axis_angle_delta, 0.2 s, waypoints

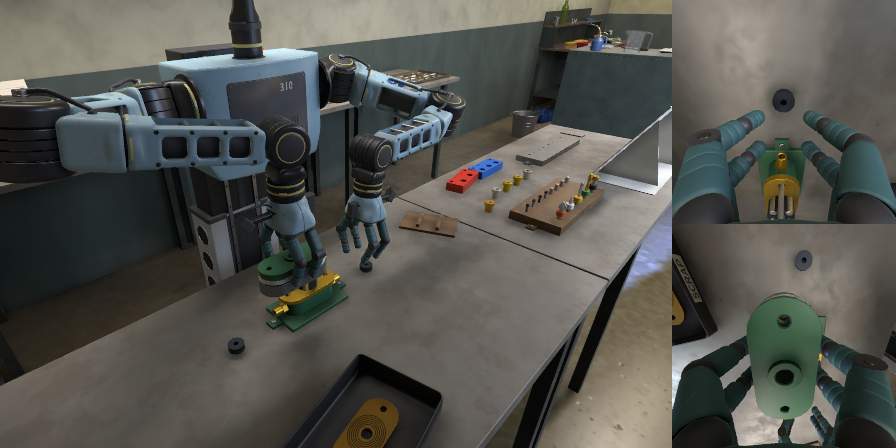R 365 -161 149, 1 -1 -100, -100 3 -1, 51, tips 19 -33 130, 19 34 131, -19 34 131, -19 -33 131. L 329 56 65, 0 -11 -99, 100 -2 0, 38, tips 19 27 131, 19 -27 131, -19 -27 131, -19 27 131. Base. Camera 834 -503 554, -63 60 -49, 70 72 -2

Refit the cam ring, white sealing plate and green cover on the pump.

right position: -2.1 3.4 0.2; rotation: 0.43 0.63 0.65 0.7; gripper: 3.6; thumb: 0.0 2.9 -1.0; index: 0.0 -4.5 -2.0; middle: 0.0 -4.5 -2.0; ring: 0.0 4.4 -2.0
left position: 0.0 0.0 0.0; rotation: -0.86 -0.51 -0.02 0.1; gripper: 3.8; thumb: 0.0 0.0 0.0; index: 0.0 0.0 0.0; middle: 0.0 0.0 0.0; ring: 0.0 -0.1 0.0
base: 0.0 0.0 0.0
